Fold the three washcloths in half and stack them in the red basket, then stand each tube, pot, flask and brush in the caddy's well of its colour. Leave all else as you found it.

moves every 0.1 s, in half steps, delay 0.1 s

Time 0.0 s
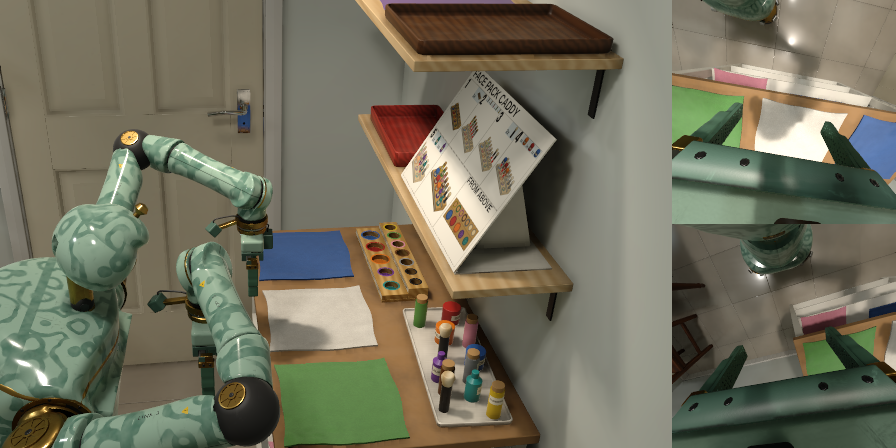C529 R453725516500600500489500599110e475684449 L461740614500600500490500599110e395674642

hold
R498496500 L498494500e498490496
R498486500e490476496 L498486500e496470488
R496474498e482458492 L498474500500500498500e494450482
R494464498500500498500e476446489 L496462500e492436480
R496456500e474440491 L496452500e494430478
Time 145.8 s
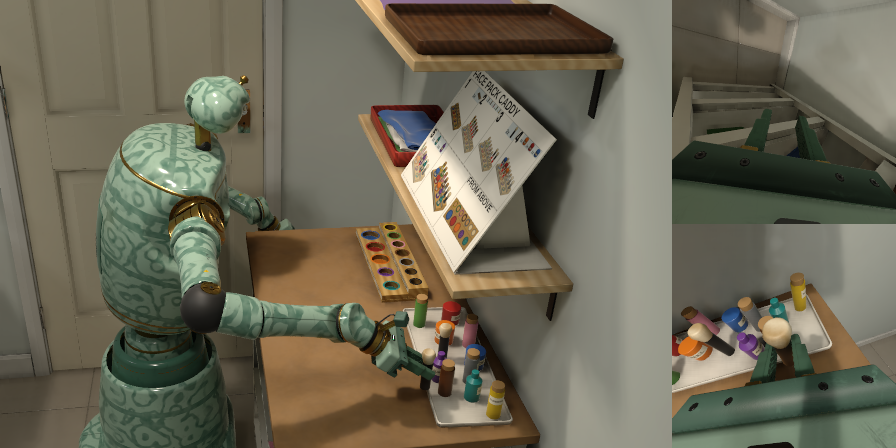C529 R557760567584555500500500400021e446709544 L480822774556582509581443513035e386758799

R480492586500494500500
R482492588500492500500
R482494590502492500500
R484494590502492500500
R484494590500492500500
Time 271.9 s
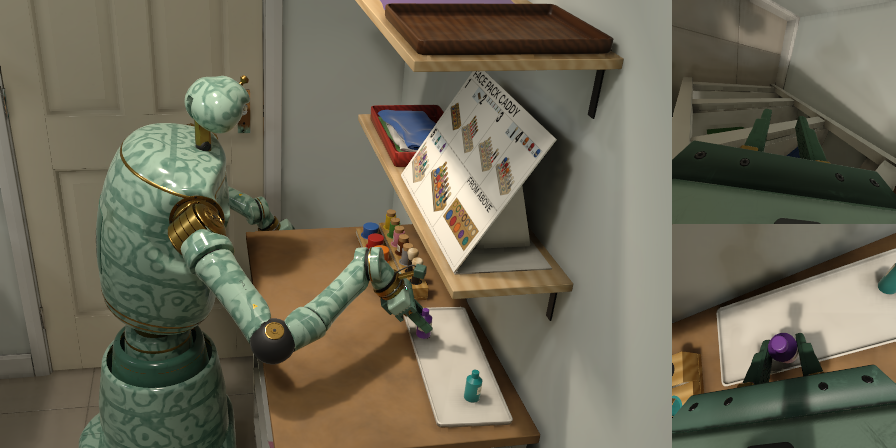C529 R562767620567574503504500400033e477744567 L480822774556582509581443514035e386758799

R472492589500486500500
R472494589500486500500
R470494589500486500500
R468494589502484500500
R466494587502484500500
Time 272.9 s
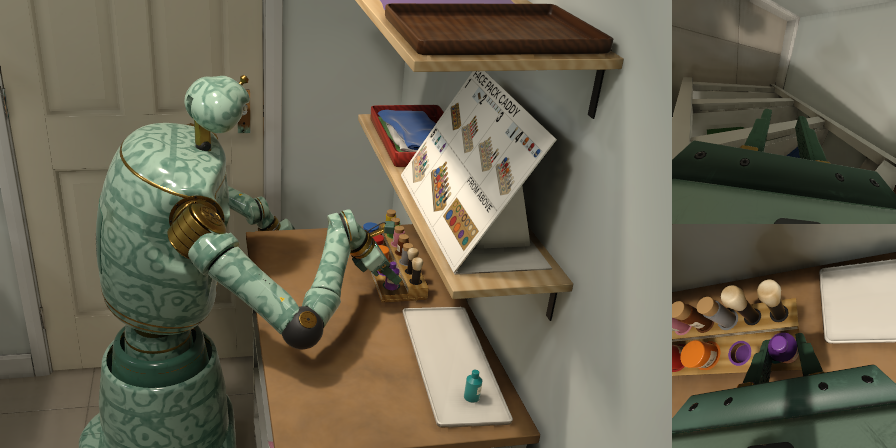C529 R546765666564574520530500405033e491752591 L480822774556582509581443514035e386758799

R489498568
R495500560500498500500
R499502548
R503502540
R503502530
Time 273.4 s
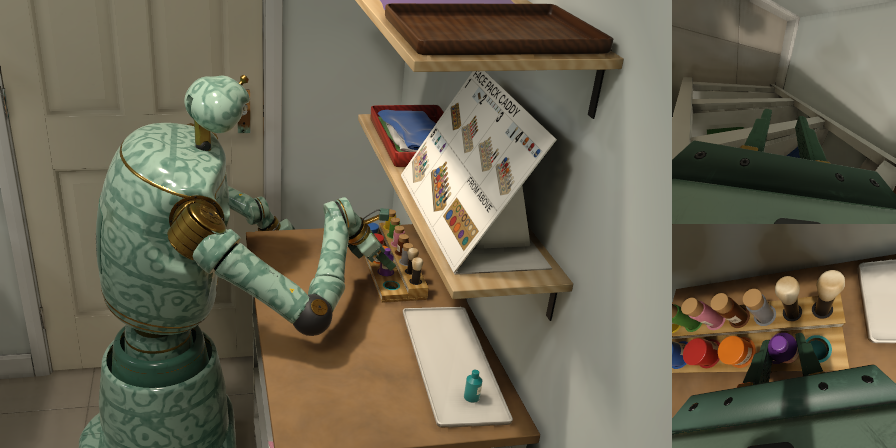C529 R546766681564574521531500405033e495753604 L480822774556582509581443514035e386758799

R502502522
R500500512
R500498504
hold
hold
R498500500
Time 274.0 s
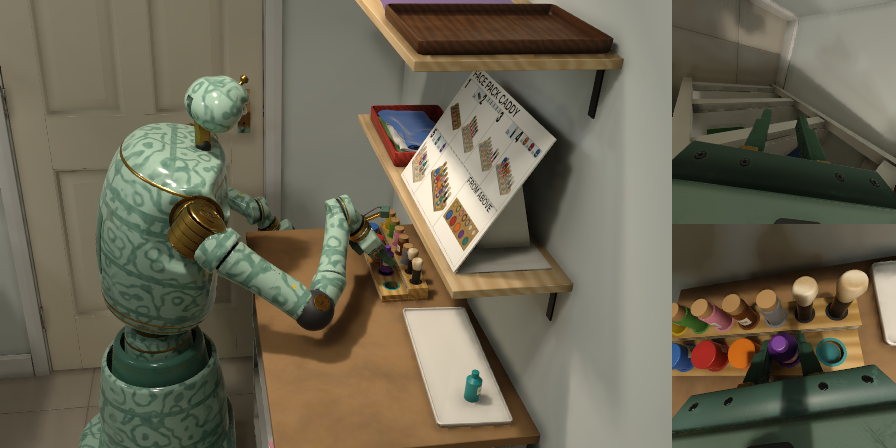C529 R546766684564574521531500405033e496753607 L480822774556582509581443514035e386758799

R498504500
R498508500
R500510498
R500510498
R498508500
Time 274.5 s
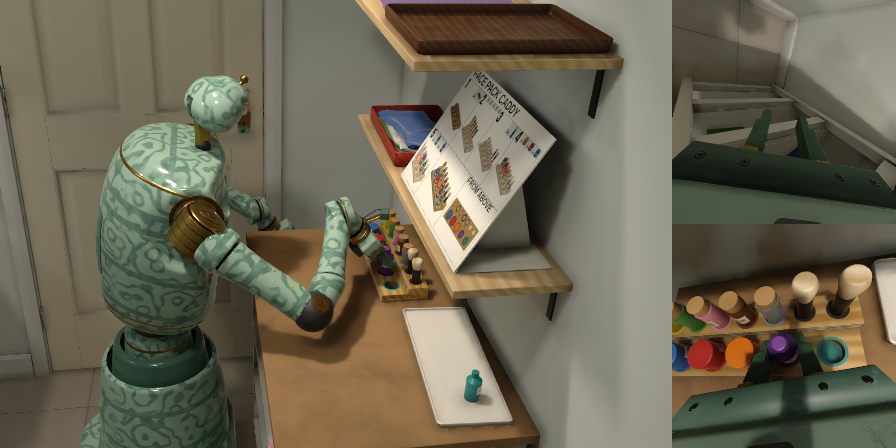C529 R546768684564574521531500405033e495754607 L480822774556582509581443514035e386758799

R498506500
R498506500
hold
hold
hold
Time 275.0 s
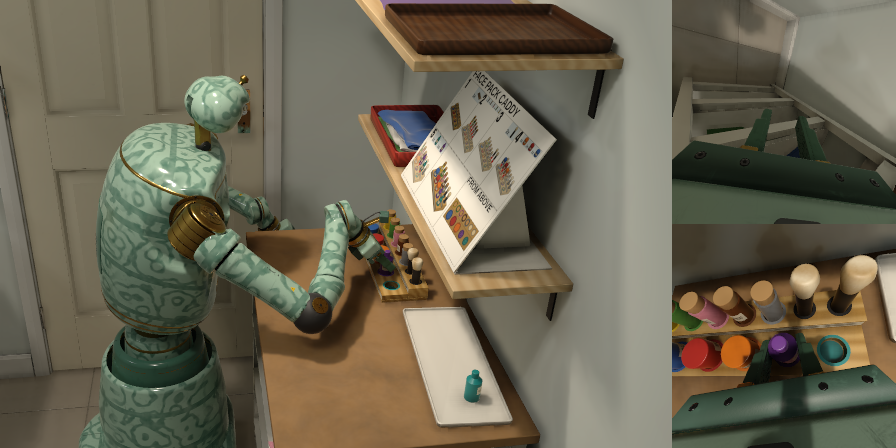C529 R546770684564574521531500405033e495755607 L480822774556582509581443514035e386758799

hold
R500502500
R500508500
R498510500
R498506500
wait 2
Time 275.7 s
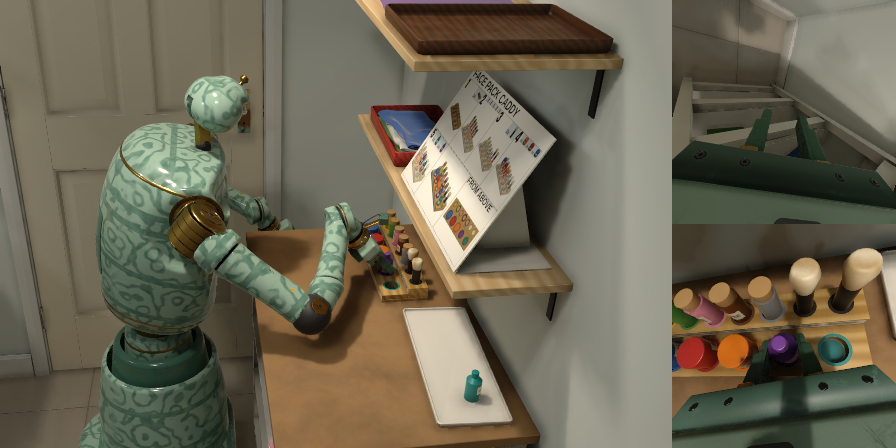C529 R546772684564574521531500405033e494755606 L480822774556582509581443514035e386758799

R500500500500500500510
R500500500500500500509
hold
hold
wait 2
R490490498
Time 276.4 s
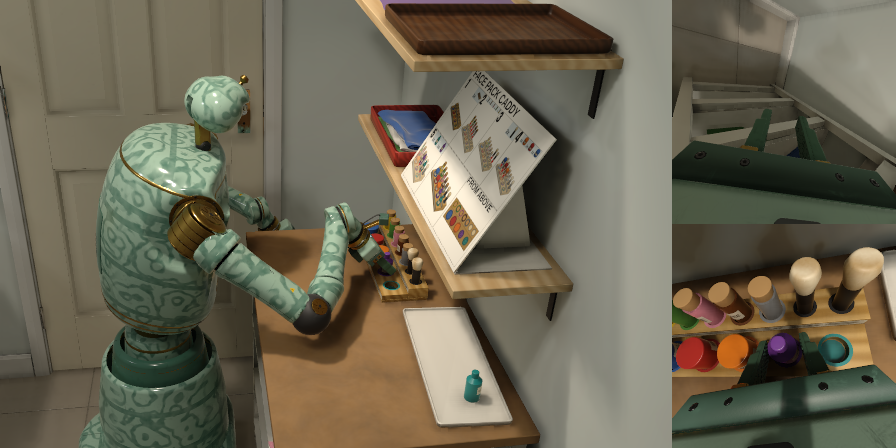C529 R546772684564574521531500405042e494755606 L480822774556582509581443514035e386758799

R482480494
R474470487
R470464481
R473468461500502500500
R477476441e489496454
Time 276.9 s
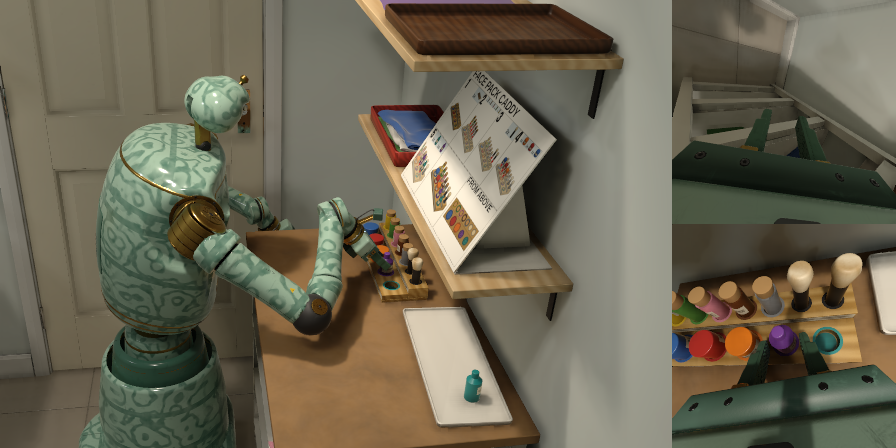C529 R540765681564574521531500405042e495754603 L480822774556582509581443514035e386758799

R484484420500506502500
R492490406498510502503
R504494398498512500500
R512496396498512500500
R520498394500514500500
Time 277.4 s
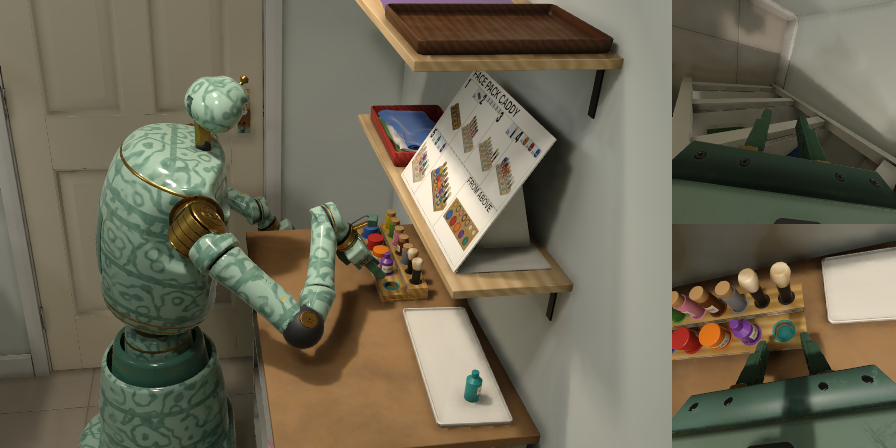C529 R538762658565574516524500403045e487750583 L480822774556582509581443514035e386758799

R526498397500518500500
R532500399500520500500e459480441
R534500401498520500500e461480449
R534500399498518500500e463476451
R534498399500518500500
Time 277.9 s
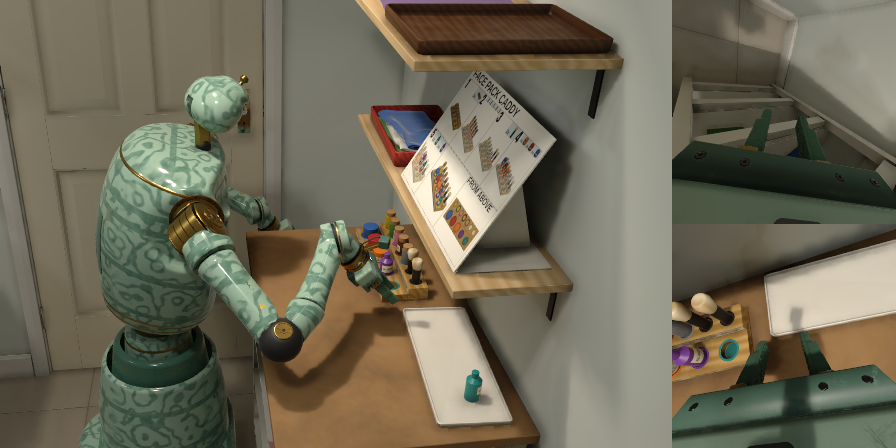C529 R546762631567574506509500400045e477744566 L480822774556582509581443514035e386758799

R534498399500520500500
R532498401500520500500
R532500401500520500500
R534500401500520500500
R536500403498518500500
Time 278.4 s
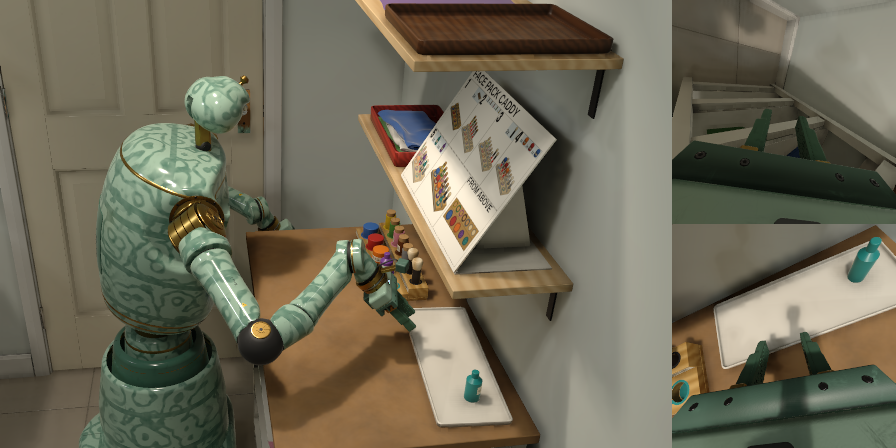C529 R555762605566575494491501400045e468737557 L480822774556582509581443513035e386758800

R538502403498516500500
R542502407500514500500
R546502413500512498500
R548502425500508498500
R547504439
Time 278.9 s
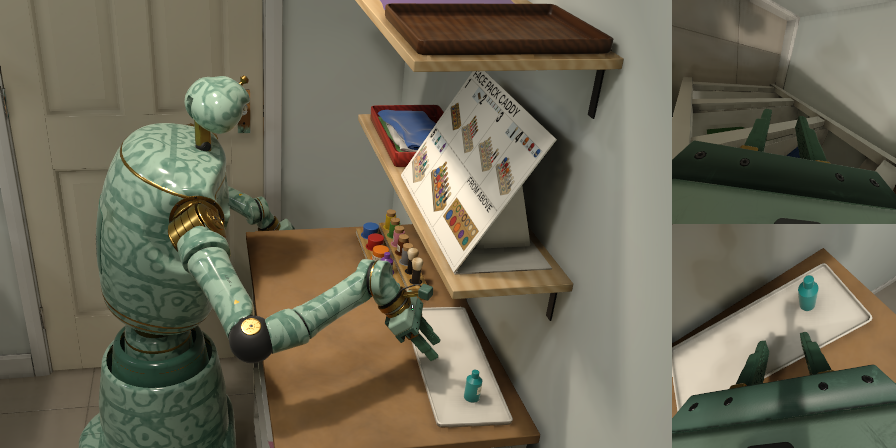C529 R566763580565575486478500402045e467735556 L480822774556582509581443513035e386758800

R543506451498504500500
R539506461
R531504471
R522502480
R512500490
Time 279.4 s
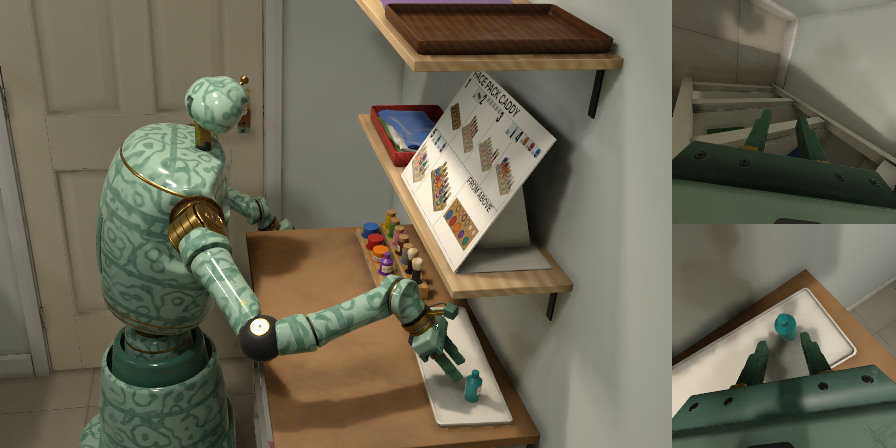C529 R576764568564575484476500403045e472737559 L480822774556582509581443513035e386758799

hold
hold
hold
R510510498
R522522496
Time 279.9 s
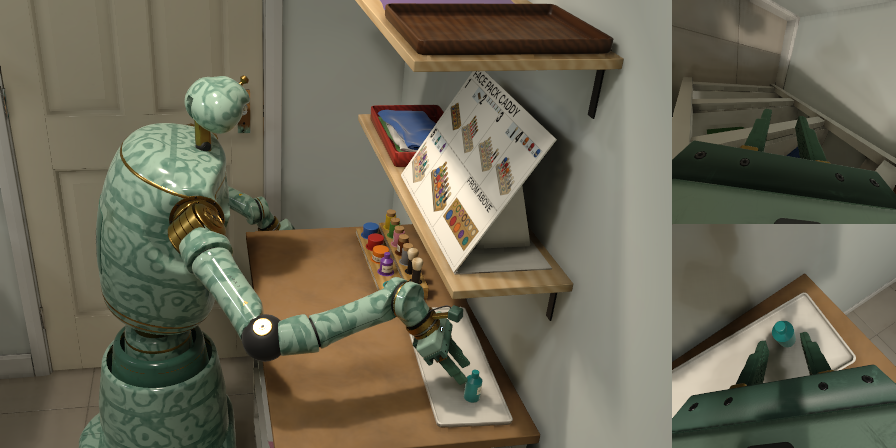C529 R578765568565574484476500403045e473737560 L480822774556582509581443513035e386758799

R530530495
R528530495
R522524496
R516518496
R508510498
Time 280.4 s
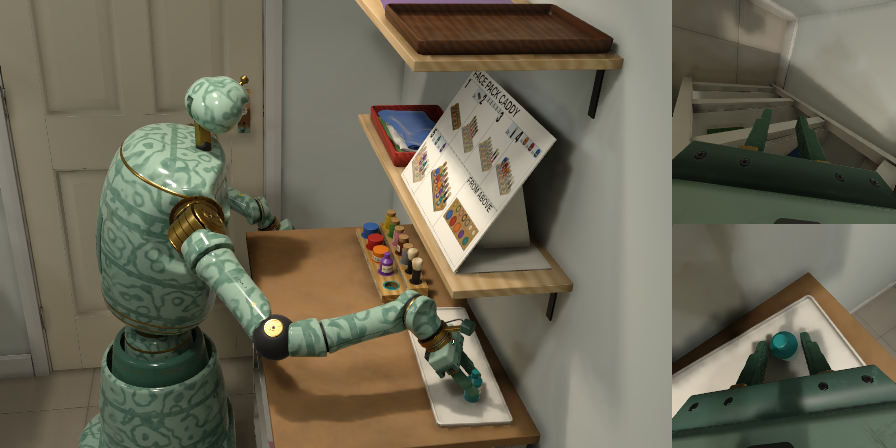C529 R584772566565575484476500403045e478741565 L480822774556582509581443513035e386758799

R502502498
hold
R500498500500500500460
R500498500500500500460
R498498500500500500460
R498498500500500500490
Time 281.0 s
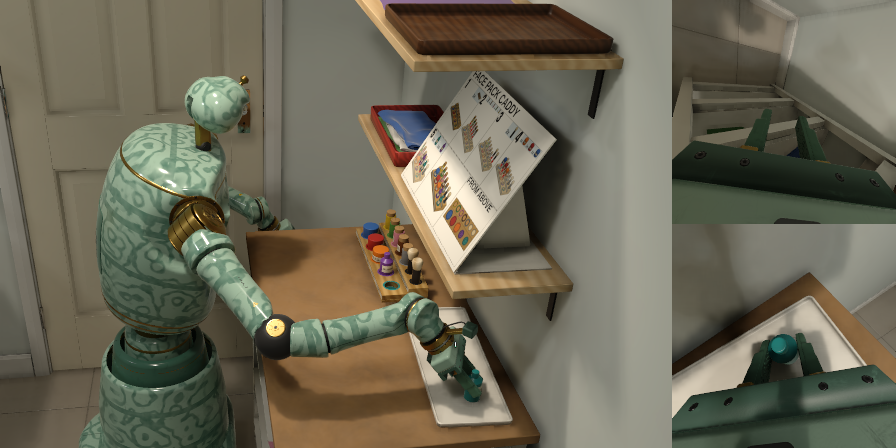C529 R585773566565575484476500403033e478741566 L480822774556582509581443513035e386758799

R500498500500500498490
R500498500500500498490
hold
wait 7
R500490500
R498482500
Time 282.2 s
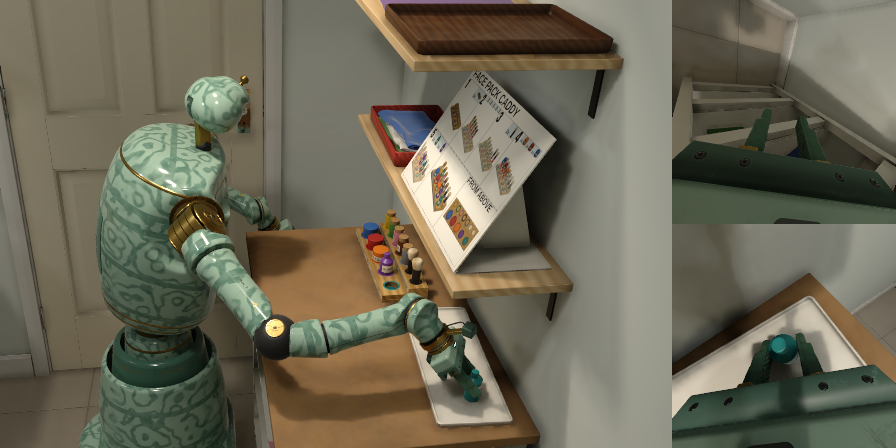C529 R585772566565574484476500403033e478741565 L480822774556582509581443513035e386758799

R496480508
R494482518502498500500
R489488532500496500500
R485492544500494500500
R481496556500492500500
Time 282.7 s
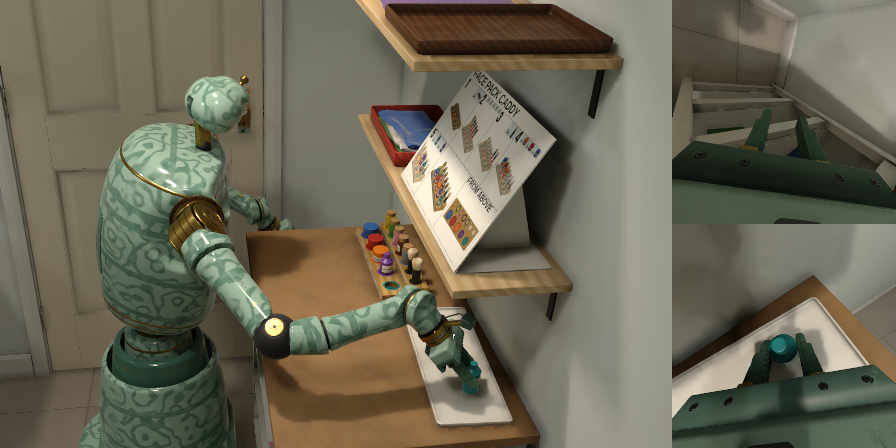C529 R583769571565574485478500402033e477740564 L480822774556582509581443513035e386758799

R477498564502490500500
R474498571500488502500
R472498577500488502500
R470498581500488500500
R470496583502486500500
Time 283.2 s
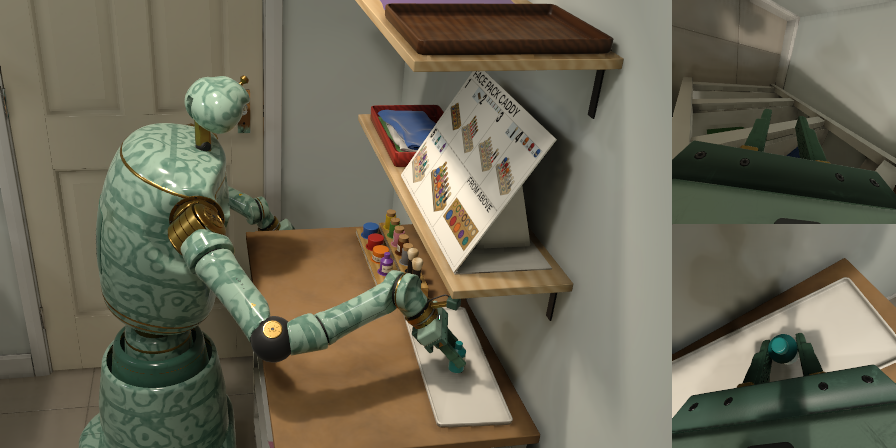C529 R577768589566574491487500401033e476742564 L480822774556582509581443514035e386758799

R468494583502486500500e504516514
R468494583500486500500
R468494583500486500500
R466496583500486500500
R466496585500484500500
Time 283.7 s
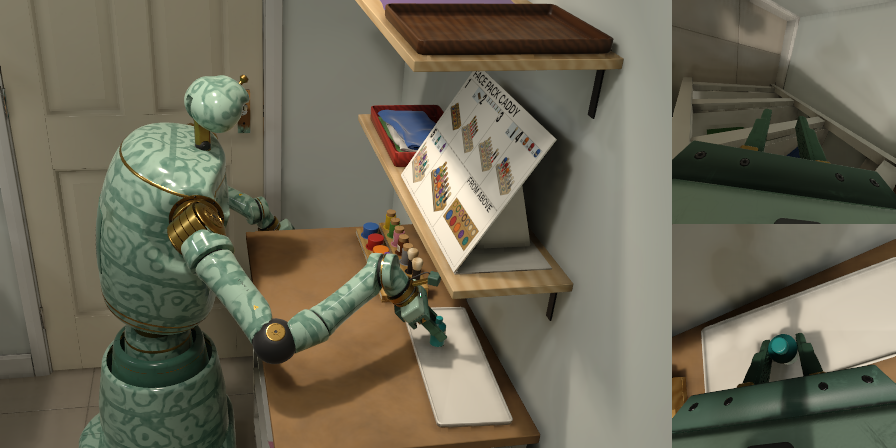C529 R569767611567574500500500400033e478746568 L480822774556582509581443514035e386758799

R464494583500484500500
R464494583500484502500
R462492581500484500500
R458492579502482500500
R452492577502480500500
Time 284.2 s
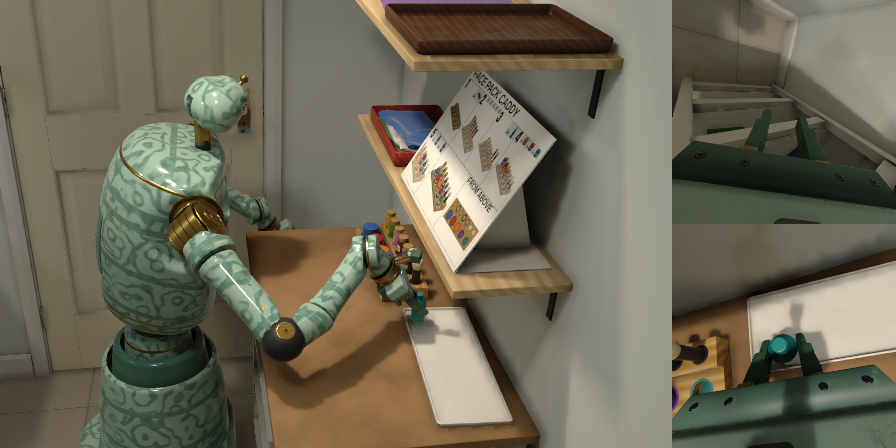C529 R560766633566574509514500401033e482748574 L480822774556582509581443514035e386758799

R452494575500480500500
R456494575500480500500
R464494571500484500500e519518538
R475496567500490500500
R485500562
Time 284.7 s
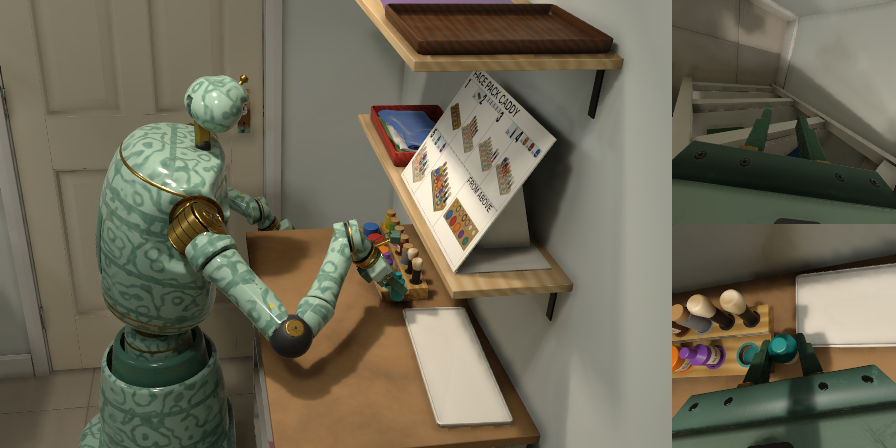C529 R549765653564574520530500405033e486752583 L480822774556582509581443513035e386758799

R495500554
R501502544
R503502538502500500500
R503502528
R504500520
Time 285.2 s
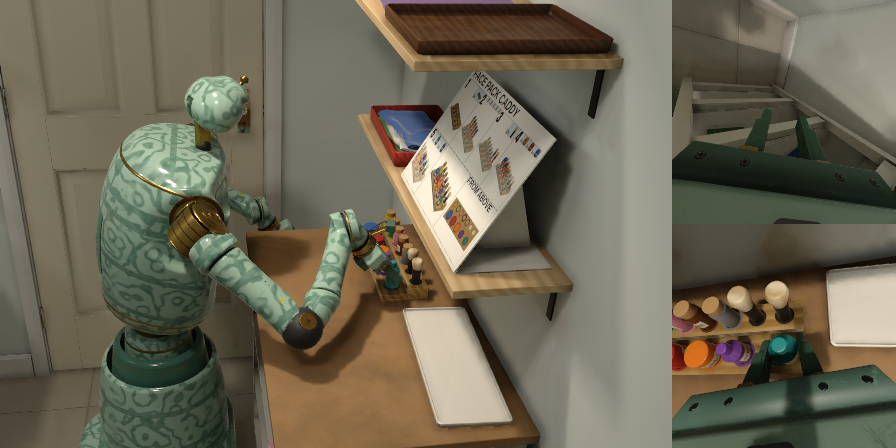C529 R549766666564574521531500405033e491754593 L480822774556582509581443513035e386758799

R502500510500500500500
hold
hold
hold
R498500502
R496504502
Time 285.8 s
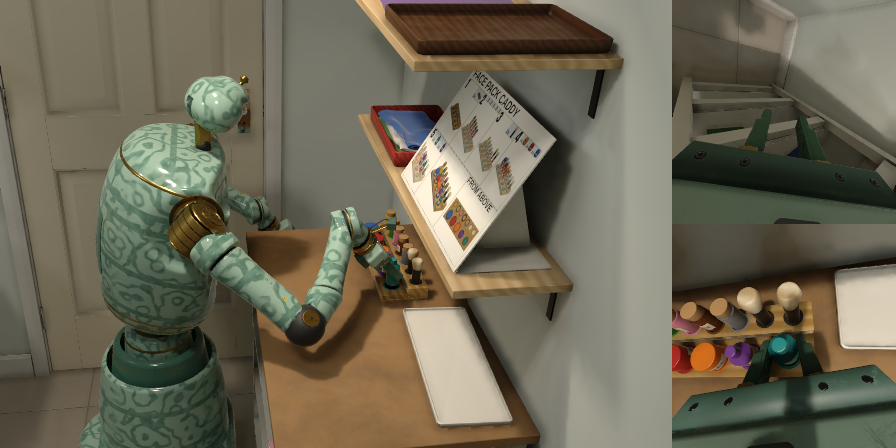C529 R549766668564574521531500405033e491754594 L480822774556582509581443514035e386758799

R498510502
R498514500
R498512500
R500508500
R500506500
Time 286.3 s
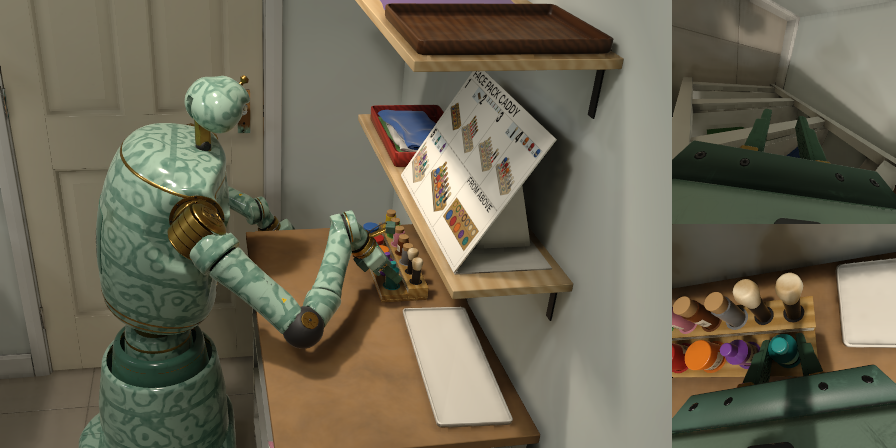C529 R549769668564574521531500405033e490755594 L480822774556582509581443514035e386758799

R498506500
hold
hold
hold
R500504500
R500508500
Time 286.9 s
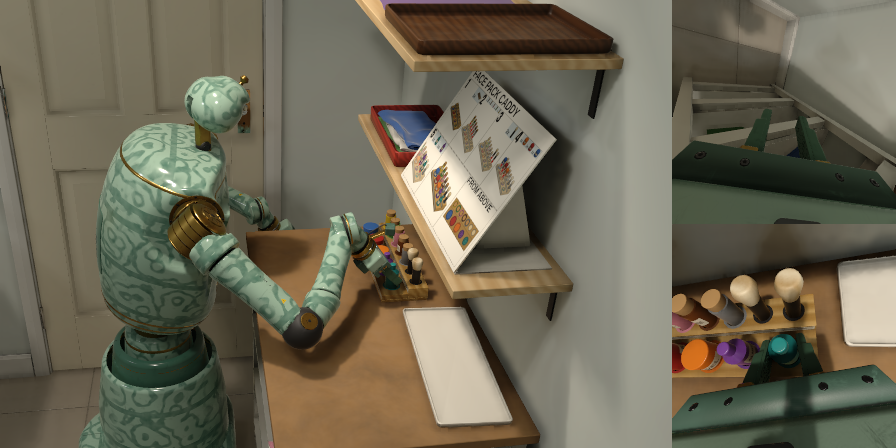C529 R549770668564574521531500405033e490756594 L480822774556582509581443513035e386758799

R500510500
R498508500
hold
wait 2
R500500500
R500500500500500502510
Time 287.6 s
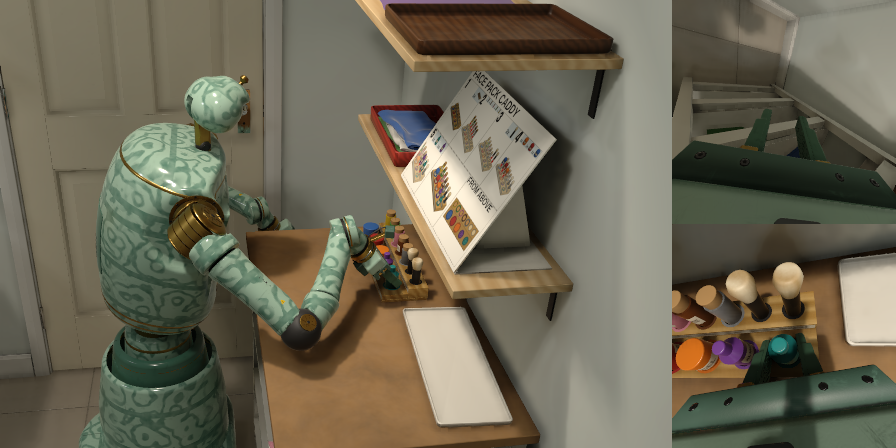C529 R549772668564574521531500405033e489757594 L480822774556582509581443514035e386758799

hold
hold
hold
R498496498
R492490496
R484480494
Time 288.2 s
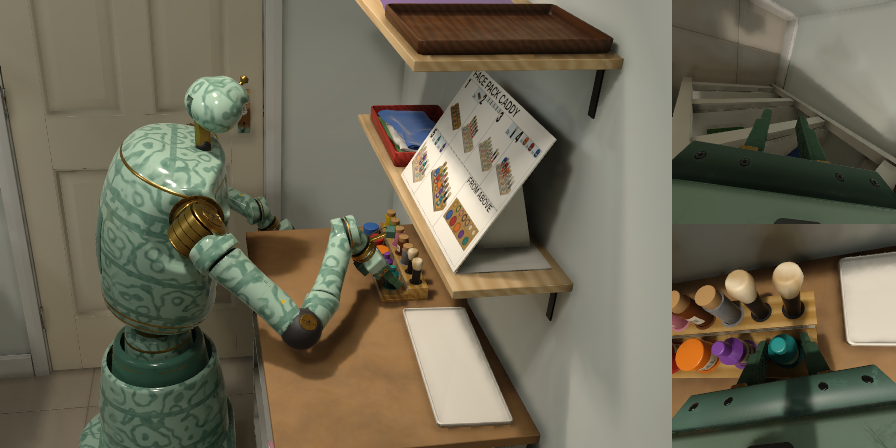C529 R549772668563575521531500405043e489756593 L480822774556582509581443514035e386758799

R474470493
R468464489500500500505
R464456485
R464450477500500500520
R471450457498504502500e501474470
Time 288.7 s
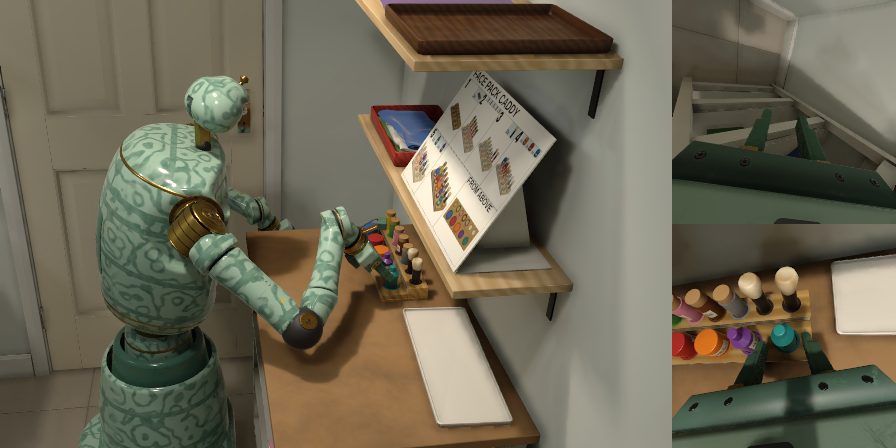C529 R541762665564574521531500405062e491752590 L480822774556582509581443513035e386758799

R481454434498508504517
R492462422498508504500
R496468414498510504511
R496476410498510504500
R496482410498510504508
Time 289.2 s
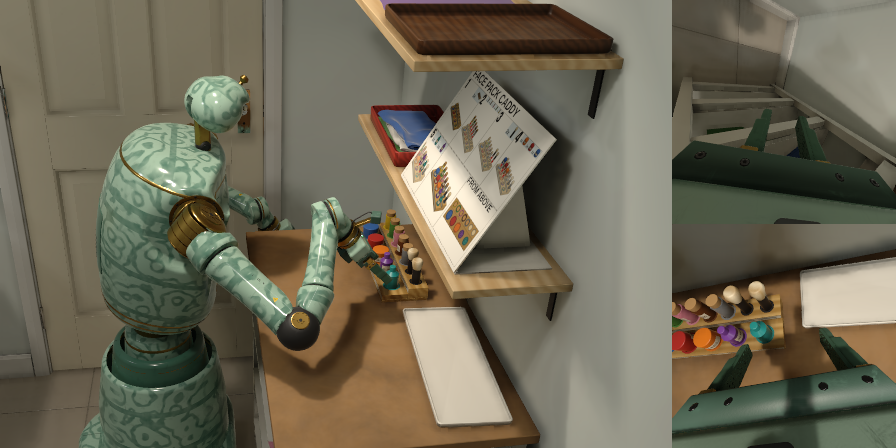C529 R538752647563576516524500403095e485743574 L480822774556582509581443514035e386758799

R496488410498510506500e453474435
R496490412498510506505
R498494416498510504500
R498494424500510504500
R499496436500508504500
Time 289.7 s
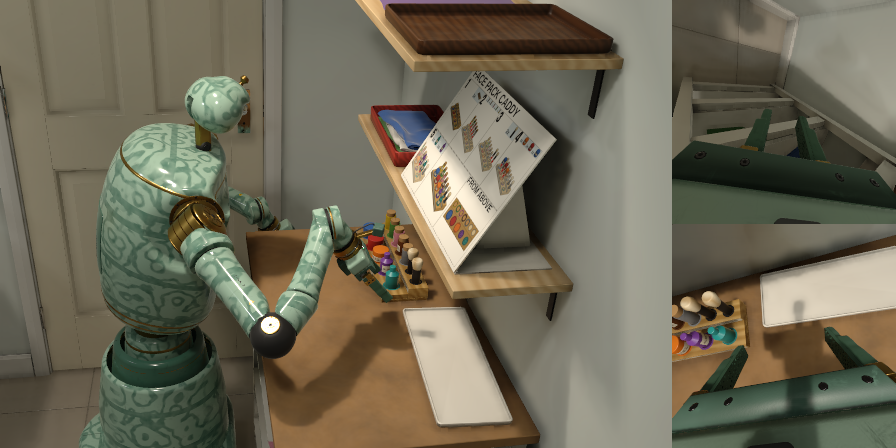C529 R537749624561579510516500401108e472735559 L480822774556582509581443513035e386758800

R501496446498506502500
R501498458498506502500
R499500468
R498500482
hold
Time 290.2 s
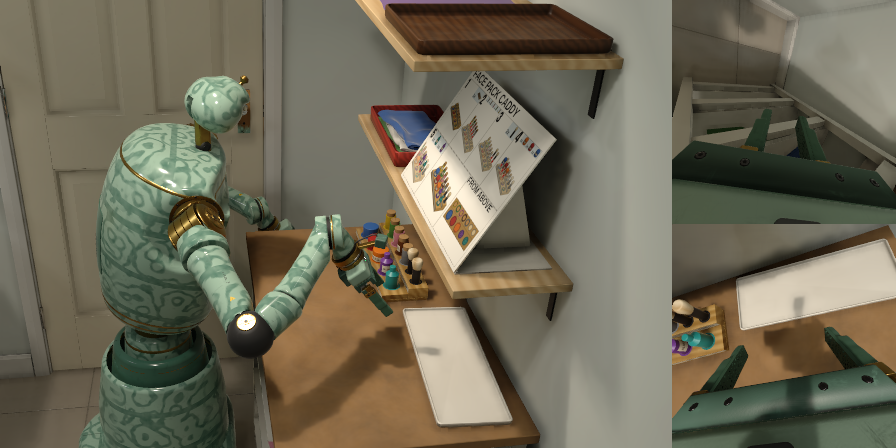C529 R537749612560580507511500401108e465730553 L480822774556582509581443513035e386758799

R500498498
hold
hold
hold
hold
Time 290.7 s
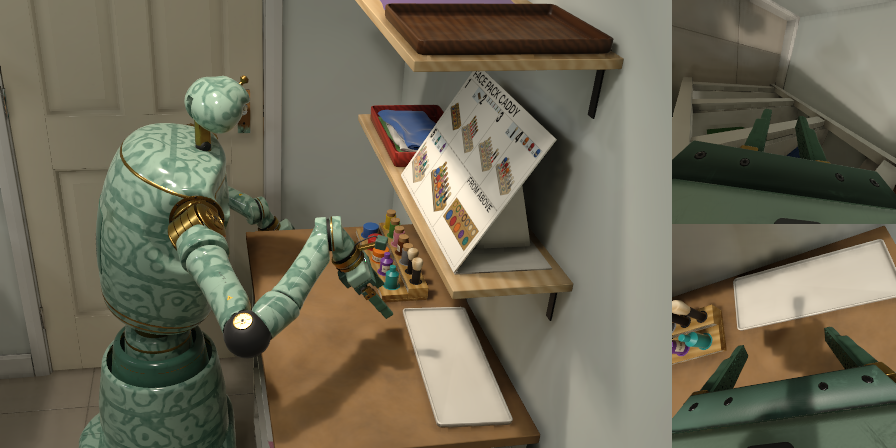C529 R537749612560580507511500401108e464730553 L480822774556582509581443513035e386758799

hold
hold
hold
hold
hold
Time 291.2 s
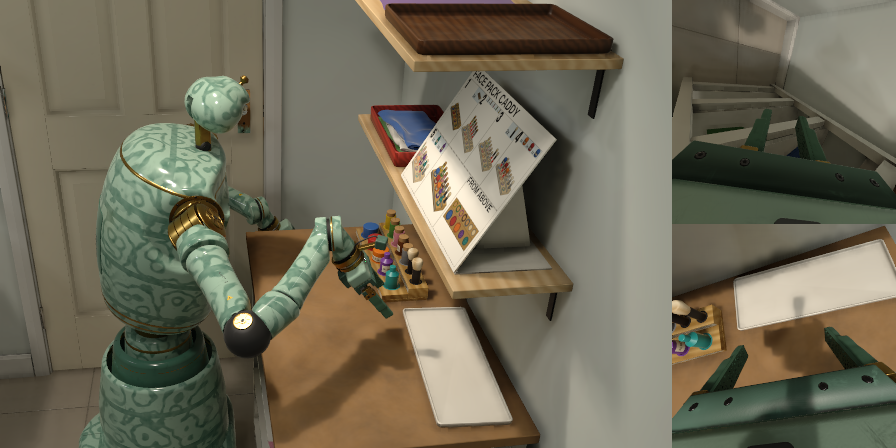C529 R537749612560580507511500401108e464730553 L480822774556582509581443514035e386758799

done
